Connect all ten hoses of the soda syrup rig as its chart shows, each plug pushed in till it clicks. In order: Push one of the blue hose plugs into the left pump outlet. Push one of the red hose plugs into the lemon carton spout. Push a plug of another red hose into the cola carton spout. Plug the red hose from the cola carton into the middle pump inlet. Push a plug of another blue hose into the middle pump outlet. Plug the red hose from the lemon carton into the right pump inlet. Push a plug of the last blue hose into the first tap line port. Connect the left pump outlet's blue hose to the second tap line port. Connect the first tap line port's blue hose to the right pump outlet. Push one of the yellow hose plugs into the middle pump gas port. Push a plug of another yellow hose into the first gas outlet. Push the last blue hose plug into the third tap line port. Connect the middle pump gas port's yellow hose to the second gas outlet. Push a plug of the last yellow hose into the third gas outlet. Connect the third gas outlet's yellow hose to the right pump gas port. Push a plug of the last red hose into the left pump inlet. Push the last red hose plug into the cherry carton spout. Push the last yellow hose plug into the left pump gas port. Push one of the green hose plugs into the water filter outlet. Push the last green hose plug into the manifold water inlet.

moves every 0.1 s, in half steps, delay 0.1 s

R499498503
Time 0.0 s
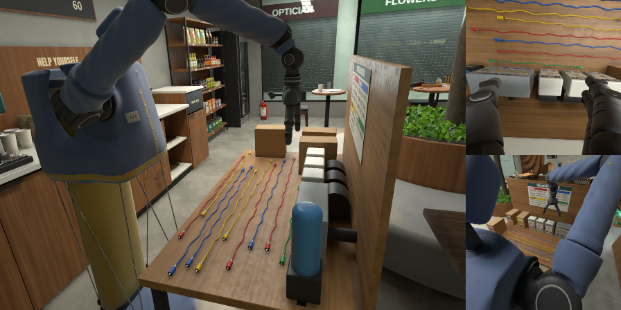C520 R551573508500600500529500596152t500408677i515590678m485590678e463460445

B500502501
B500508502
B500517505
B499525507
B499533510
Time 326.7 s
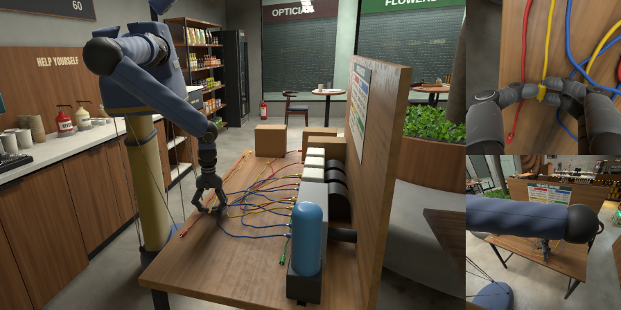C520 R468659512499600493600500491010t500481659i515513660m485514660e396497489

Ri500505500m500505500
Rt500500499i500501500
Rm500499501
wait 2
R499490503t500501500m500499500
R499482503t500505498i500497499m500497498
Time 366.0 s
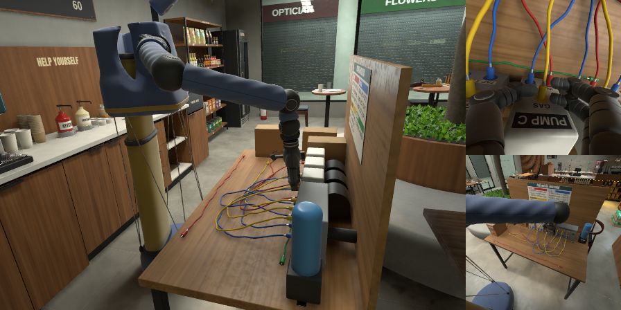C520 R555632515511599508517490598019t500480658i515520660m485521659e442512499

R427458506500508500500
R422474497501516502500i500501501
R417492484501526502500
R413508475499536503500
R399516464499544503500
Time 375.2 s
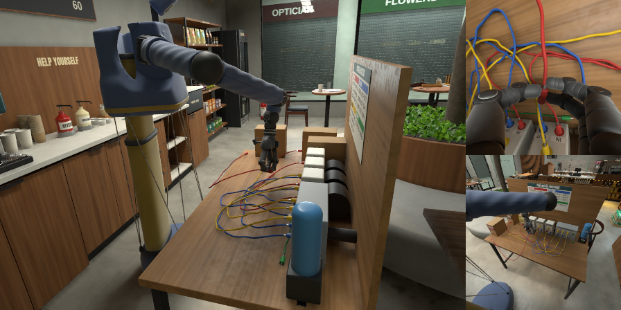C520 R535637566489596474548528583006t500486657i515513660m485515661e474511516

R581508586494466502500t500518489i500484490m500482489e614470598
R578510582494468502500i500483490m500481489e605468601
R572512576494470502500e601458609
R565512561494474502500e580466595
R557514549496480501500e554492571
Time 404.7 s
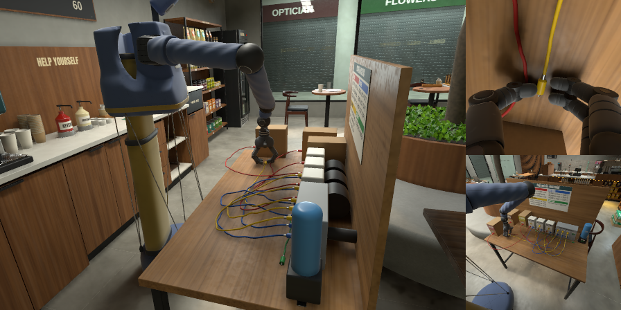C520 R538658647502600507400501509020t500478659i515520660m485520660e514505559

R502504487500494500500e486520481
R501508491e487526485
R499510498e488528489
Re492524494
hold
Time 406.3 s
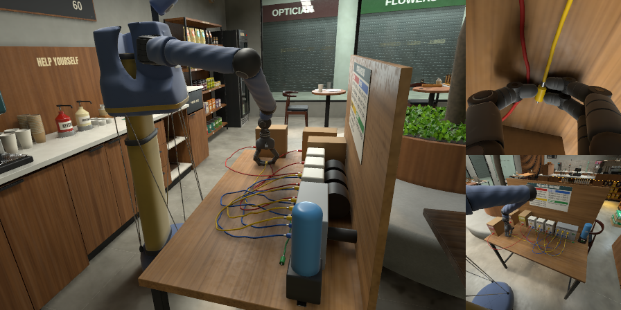C520 R539660644502600507400502506010t500479657i515512660m485510660e511510555

Rt500507498i500496498m500496497
Rt500511496i500492496m500493495
Rt500512495m500491495
Rt500511496i500492496
R494500500
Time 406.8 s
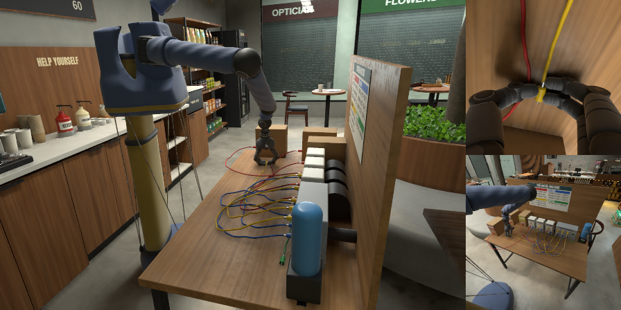C520 R539660644502600507400502506007t500481657i515511659m485509659e511510555

R494494500
R494484502t500511495i500492496m500491496
R494472502
R497464503
R499466503
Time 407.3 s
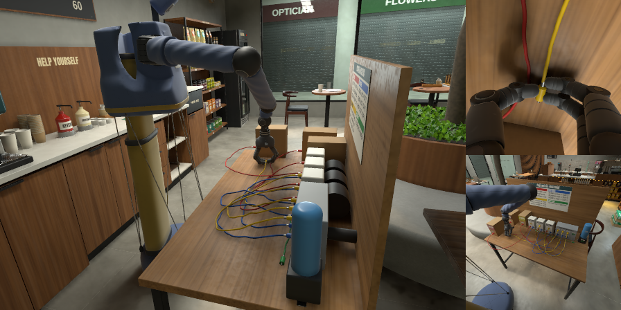C520 R539656644502600507400501506006t500482658i515511659m485510660e511508554

R499474503
R499482503
hold
hold
hold
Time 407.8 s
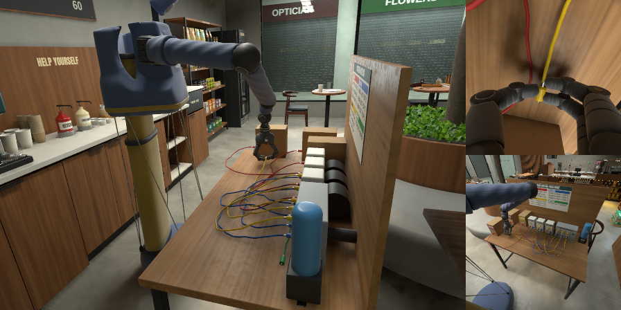C520 R539652644501600507400501506006t500482658i515511659m485510660e510505553

R499490503
R499478503
R499464503e501474497
R497456503e501468497
R489462505498504501500e498480494
R482476508498508501500
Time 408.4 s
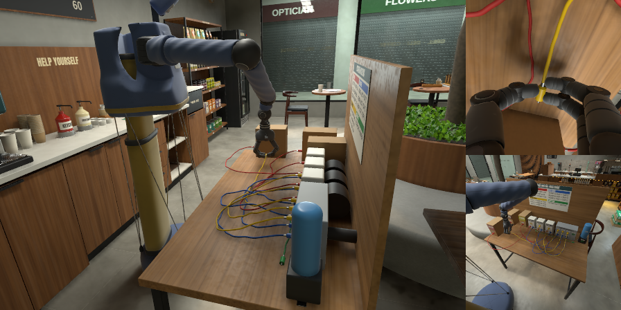C520 R539646644502600507400501506006t500482658i515511659m485510660e510500552

R471504509498512501500
R464526513500514500500
R462544514500516500500
R466550513500516500500
R473548508500510500500
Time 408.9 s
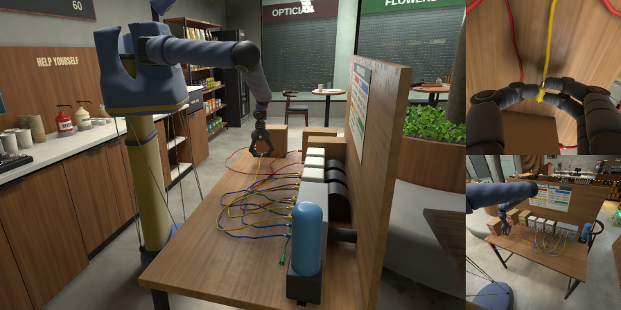C520 R532648646502600506401501517006t500482658i515511659m485510660e510504552

R487542504
R496530501e500520506
R498520501e502510508
R499508503e501504504
Re497506497
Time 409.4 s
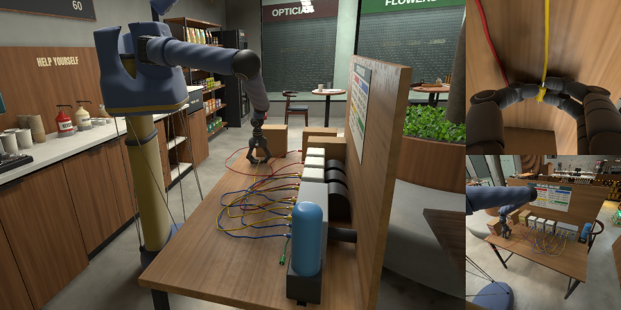C520 R529659647502600506402501521006t500482658i515511659m485510660e510511554

hold
hold
Rt500511495i500491496m500490495
Rt500507497i500496498m500496497
Rt500499500i500505500m500506499
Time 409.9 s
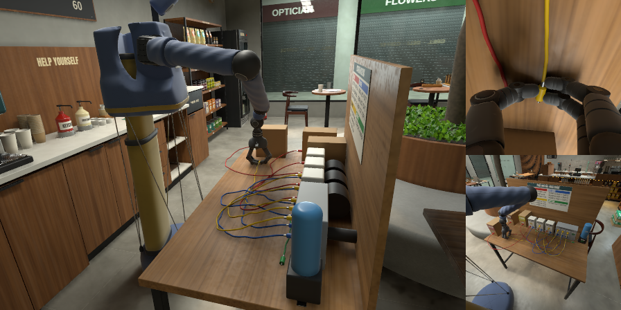C520 R529659647502600506402501521006t500482658i515511659m485510660e510512554

Rt500494500i500512500m500513500
Rt500493500i500512500m500513500
hold
Ri500504500m500504500
Ri500501500
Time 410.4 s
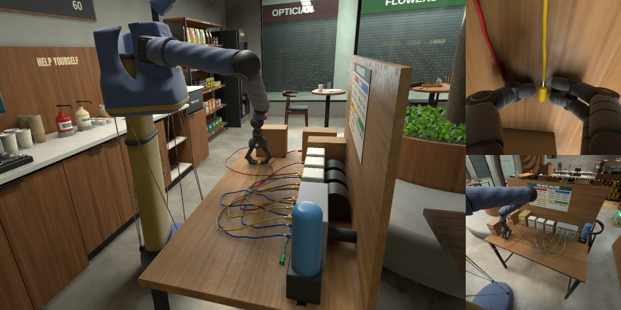C520 R529659647502600506402501521025t500476658i515523660m485522660e510512554

hold
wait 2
R499492503t500504500i500496500m500497500
R499482503t500503499i500498499m500498499
R498468501t500503500i500497500m500497500
R496456501t500502499i500498499m500498499
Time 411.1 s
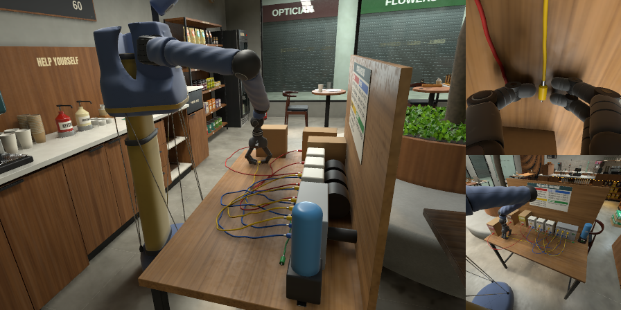C520 R529658647503600506402501521022t500477658i515522660m485522660e510511554

R498448501t500506498i500495498m500495498
R501444502t500499500i500499500m500499500
R500454500t500503499i500497499m500497499
R502468499500498500500t500498502i500502502m500502502e499476496
R502482499e499484498
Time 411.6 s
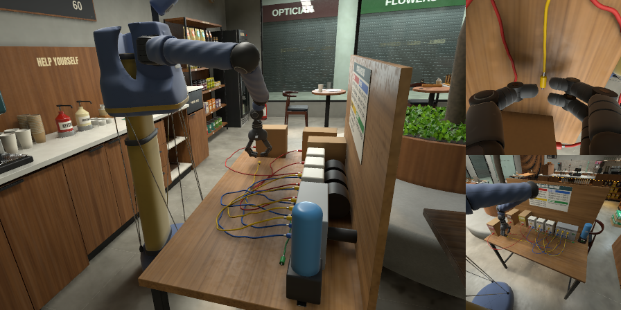C520 R529646647503600507402501521017t500480657i515518659m485519659e509504551

R502494499500498500500e497498499
R500512500
R498526501t500499500
R496528501
R499518503
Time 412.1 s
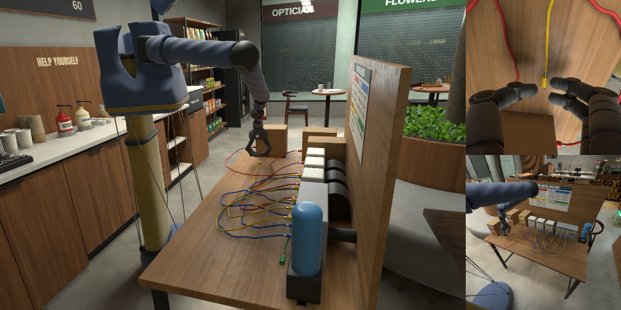C520 R530647646503600507402501520019t500479658i515520660m485520660e509504551

R499506503
hold
hold
hold
hold
R499502503498496501500
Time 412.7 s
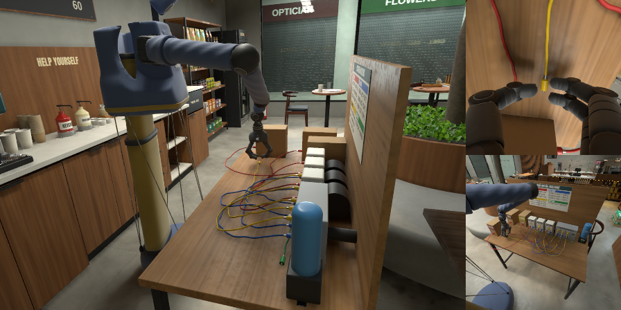C520 R530649646503600507402501520019t500478658i515520660m485520660e509506551

R499506503498492501500
R497514503500488500500
R497520503499484498500
R497524503499482498500
R499524503500484500500
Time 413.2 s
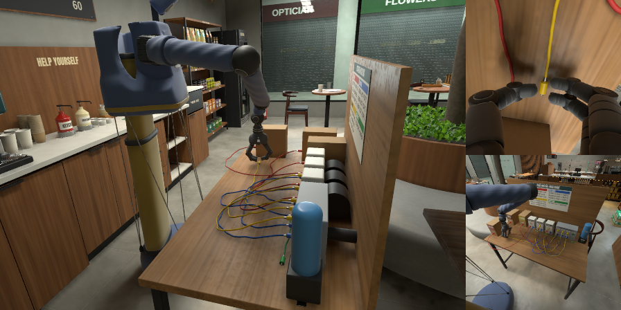C520 R529653647502600506400502510019t500478658i515520660m485520660e510507552

R499524503500490500500e505510509
R497524503e504510507
R497520503e498518501
R499514503e498514501
Re497508499
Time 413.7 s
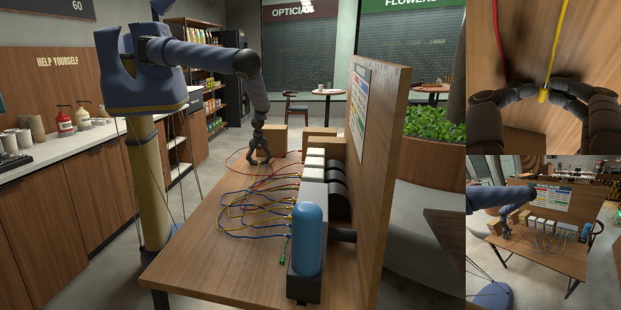C520 R529660647502600506400501504019t500478658i515520660m485520660e511511555

hold
hold
hold
Rt500504501i500497502m500496500
Rt500505500i500496501m500495500
Rm500495500
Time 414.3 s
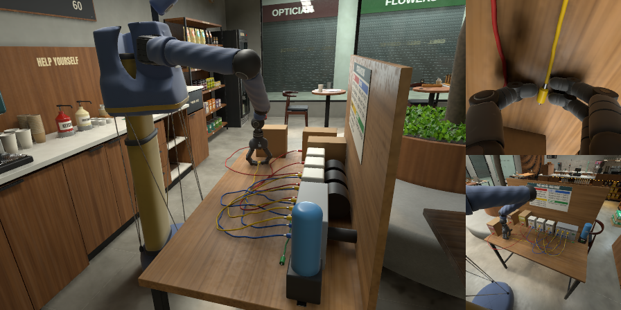C520 R529660647502600506400501504016t500480659i515519659m485519660e511511555

Rt500504500i500496501m500495500
R498502501t500498500m500498500
Ri500496501m500500499
Ri500496501
Ri500496501
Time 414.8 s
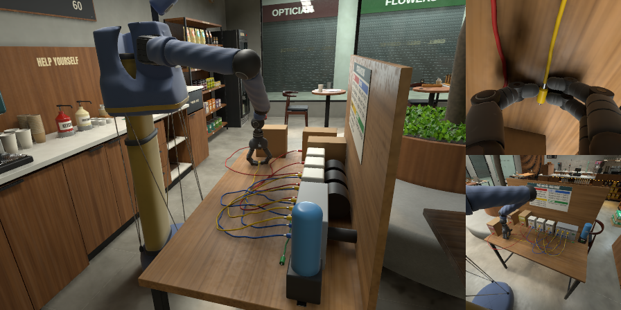C520 R529660647502600506400501504011t500481658i515514659m485515660e511511555

Ri500496501
Ri500496501
Rt500502500i500500501m500499500
Rt500507497i500497499m500496498
Rt500511495i500494497m500492497
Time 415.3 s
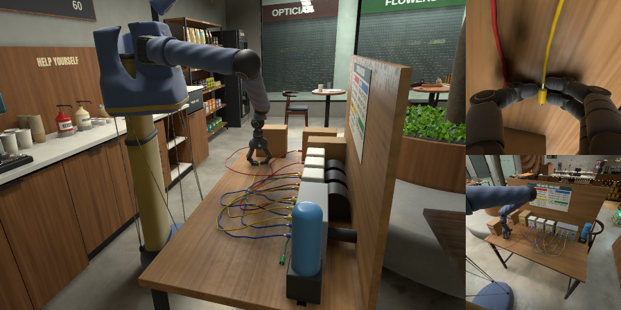C520 R529660647502600506400501504010t500481658i515512659m485515660e511511555

Rt500511494i500493496m500492496
Rt500510495
R499498503m500492496
R499490503
R499480503i500492497
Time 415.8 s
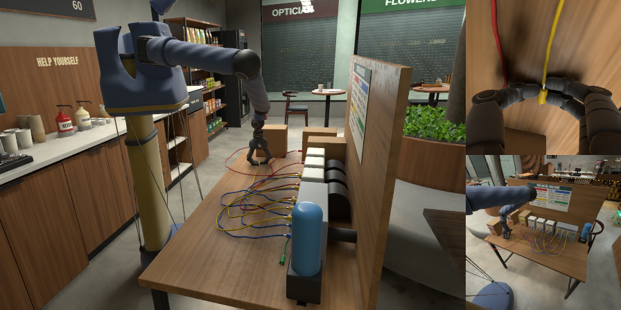C520 R529660647502600506400501504007t500483658i515512658m485514659e511511555

R499470503
R499464503
R499464503
R499474503
R498484501
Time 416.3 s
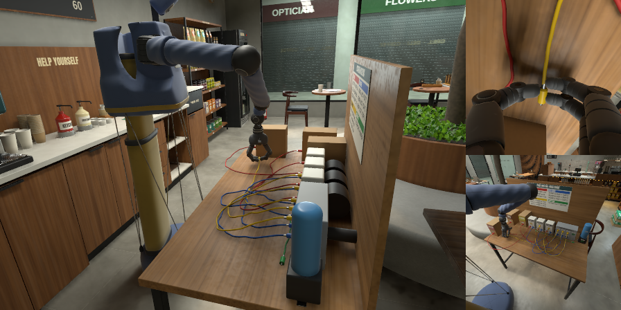C520 R530653647502600507400502504007t500483658i515512659m485514659e510507553

hold
R499494503
hold
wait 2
R499490503t500512493i500490495m500490495
R498480501t500518489i500485492m500485492
